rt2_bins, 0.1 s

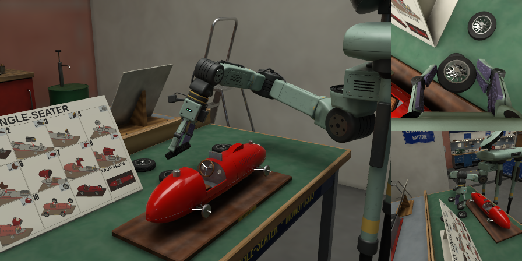R 640 336 105, 26 35 -90, 42 -88 -22, 84. Base. Camera -127 1238 508, 58 -76 -29, -80 -61 -1

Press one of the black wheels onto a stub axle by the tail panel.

0 124 139 130 129 142 127 102 128 128 128
